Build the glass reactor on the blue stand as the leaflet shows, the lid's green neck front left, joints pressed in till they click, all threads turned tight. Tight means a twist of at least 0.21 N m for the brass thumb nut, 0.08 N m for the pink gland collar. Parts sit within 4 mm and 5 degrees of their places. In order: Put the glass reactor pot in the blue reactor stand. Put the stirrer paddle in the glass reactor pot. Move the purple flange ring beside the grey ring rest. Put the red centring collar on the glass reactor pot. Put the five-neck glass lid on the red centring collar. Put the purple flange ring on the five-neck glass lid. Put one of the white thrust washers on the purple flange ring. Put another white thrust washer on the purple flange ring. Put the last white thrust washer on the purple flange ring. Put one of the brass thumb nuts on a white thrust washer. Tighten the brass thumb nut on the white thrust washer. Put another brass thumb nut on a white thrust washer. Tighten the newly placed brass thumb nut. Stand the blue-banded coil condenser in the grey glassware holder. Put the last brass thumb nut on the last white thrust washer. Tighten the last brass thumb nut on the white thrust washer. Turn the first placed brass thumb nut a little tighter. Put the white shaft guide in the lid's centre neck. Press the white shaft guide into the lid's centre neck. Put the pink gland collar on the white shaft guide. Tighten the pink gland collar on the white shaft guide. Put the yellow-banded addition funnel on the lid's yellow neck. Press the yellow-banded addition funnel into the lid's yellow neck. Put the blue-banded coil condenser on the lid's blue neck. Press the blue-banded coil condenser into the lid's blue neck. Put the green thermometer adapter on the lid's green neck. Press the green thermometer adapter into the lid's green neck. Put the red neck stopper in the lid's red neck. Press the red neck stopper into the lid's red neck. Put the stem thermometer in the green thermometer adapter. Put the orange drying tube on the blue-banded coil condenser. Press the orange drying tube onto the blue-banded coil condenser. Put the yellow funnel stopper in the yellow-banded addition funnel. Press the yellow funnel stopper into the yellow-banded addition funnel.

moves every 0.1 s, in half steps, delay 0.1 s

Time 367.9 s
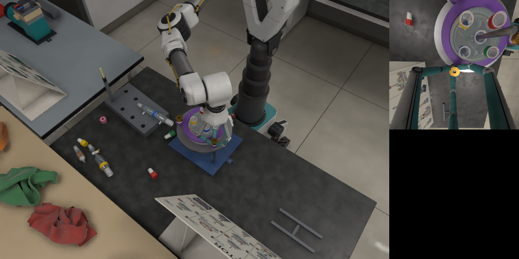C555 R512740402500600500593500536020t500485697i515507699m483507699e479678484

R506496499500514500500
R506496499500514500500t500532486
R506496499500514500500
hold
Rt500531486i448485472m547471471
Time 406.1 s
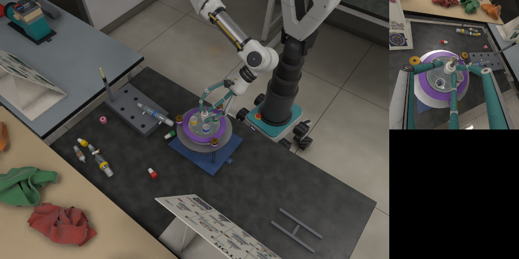C555 R504729428432572483479503598032t500463700i513507699m487507699e498644502

R508460498498504492500t500512500m492505500
R507452496497508486500t500500499i499499499m501499499
R503456495494516475500t500503498i482490496m517490496
R498464492491526463500t500510496i479488493m520488493
R493472489487536448500t500517495i479488491m521488491
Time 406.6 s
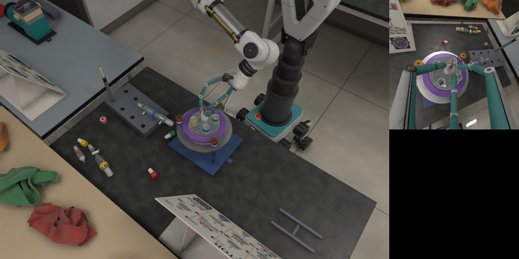C555 R505722428440579486487508599014t500474697i506503696m494504696e496641506

R488478486486546435500t500499502i515509504m485509504
R484488485489554429500t500495504
R482496486492558428500t500492504
R482506486498556433500t500499501
R485510487502550440500
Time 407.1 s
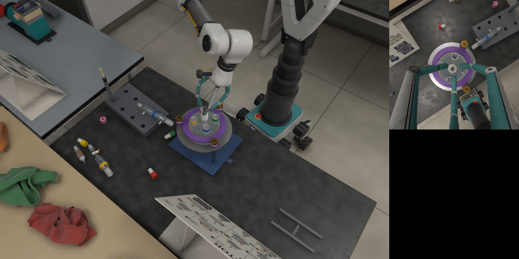C555 R504722426478597495527511596036t500475700i521512700m479512700e490650513

R489518490505540453500
R494524493504528468500
R499528496503516481500
R501526498502508491500
R502518500
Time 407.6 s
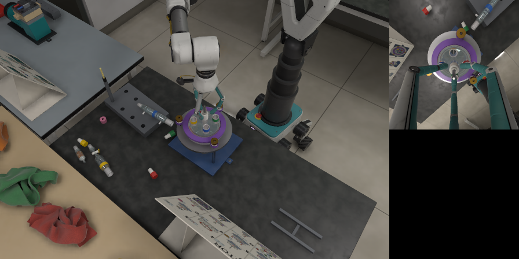C555 R504727425500600500546500589036t500475700i521512700m479512700e489658513

hold
hold
hold
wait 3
Rt500505500i495497500m505497500
hold
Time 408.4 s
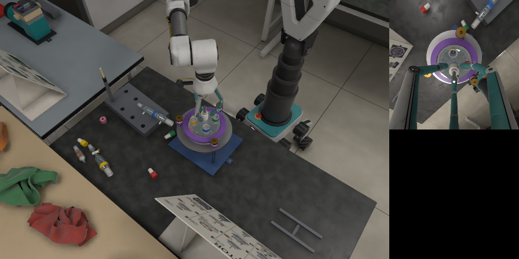C555 R504728425500600500547500588034t500476700i520512700m480512700e489659513

Rt500505500
Rt500505500i495497500m505497500
Rt500505500
Rt500501500i499500500m501499500
Rt500509496i488493495m511493495
Rt500519493i477486490m523487490
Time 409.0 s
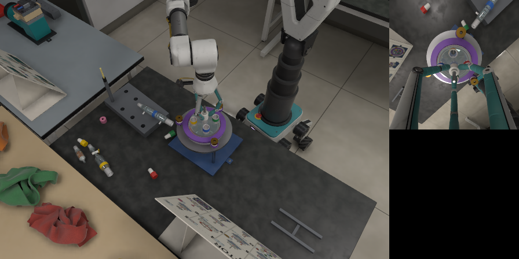C555 R504728425500600500547500588023t500482700i515509700m485509700e489659513

Rt500526489i468481484m531482484
Rt500524491i469481485m530483486
hold
R504498499i470479485
R502500500
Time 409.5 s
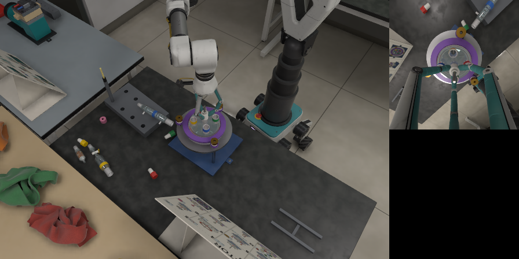C555 R504728425500600500547500588020t500484698i514510699m487508699e489659513

R502506500t500519494i474482488m525486489
R502512500
R502518500
R502522500t500522492i471480486m528485487
R502526500t500523491i470479484m530484486
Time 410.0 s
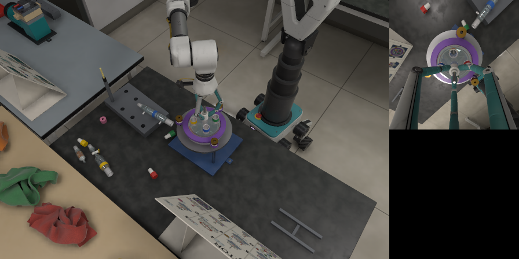C555 R504729425500600500547500588020t500484698i514509699m487508698e489659512

R502528500i471479485
Rt500523491i470481485m529483486
hold
hold
R500510500
R500498500
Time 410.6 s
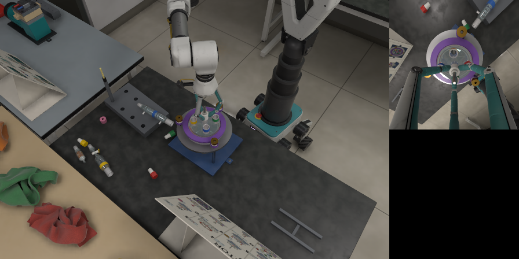C555 R504730424500600499547500588019t500484698i514510698m487508698e489660512

R500492500
R502490500
hold
R502492501
hold
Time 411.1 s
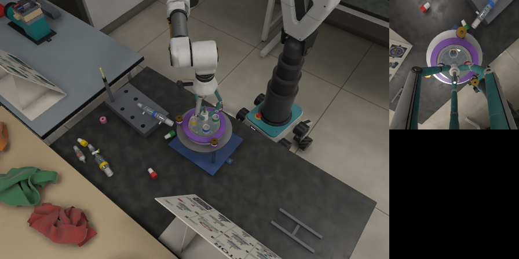C555 R504729424500600500547500588020t500484698i514510698m487508698e489659512

hold
Rt500516495i478486491m521487491
Rt500518494i476484490m524486490
Rt500521493i473482488m527484488
Rt500524491i470481486m530482485
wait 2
R502496500t500512496i485490494m516491494
R502498500t500499500i500500501m500500501
R502500500i501500500m499500500
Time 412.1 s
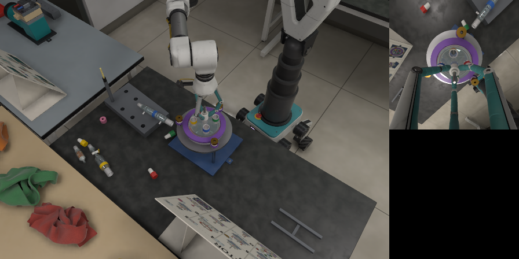C555 R504729424500600500547500588021t500484698i515510699m486509699e489659512

Rt500498500i501500500m499500500
Rt500498500i501500499m499500499
Rt500498500i502501500m499501500
Rt500497500i504502499m497502499
Rt500498500i503501500
Rm497502500
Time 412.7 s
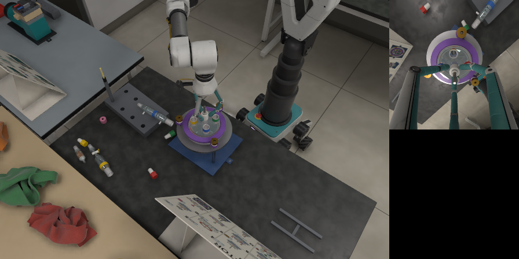C555 R504729424500600500547500588031t500479698i519513699m482511699e489659512

Rt500498501i501500501m497501501
R504496501t500497501i501500501
R504486501i501500500
R504474501
R502452500i501500500
R502432500
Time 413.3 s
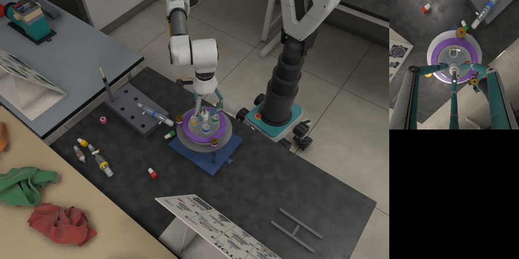C555 R504726424500600500547500588035t500476699i521513699m479512699e489658512

R502414500t500499500
R504404501
R504414501
R504434501
R502460501
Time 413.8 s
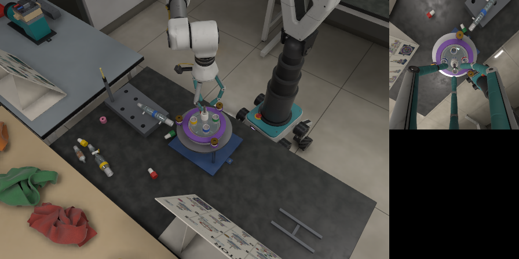C555 R504710425500600500547500588036t500475699i521513700m479512699e490650512

hold
hold
R504496499
hold
hold
B504501500
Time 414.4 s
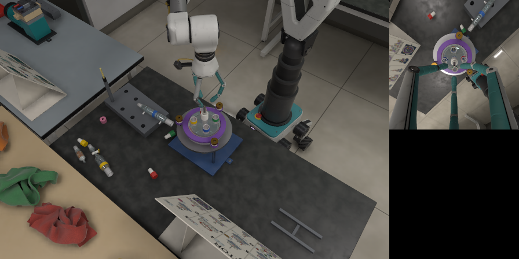C555 R504708424500600500547500588036t500475699i521513700m479512699e491649512

B514502500
B528504500
B542506500
B552508500
B558509500
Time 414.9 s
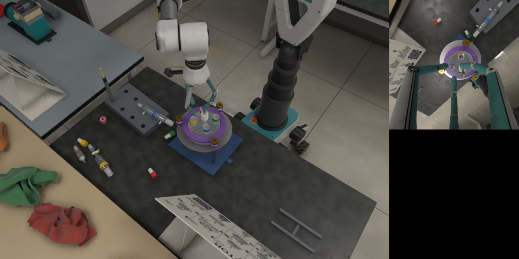C555 R493708411500600500547500588036t500475699i521513700m479512700e480649498

B559509501
B555508501
B548506500
B537504500
B523503500
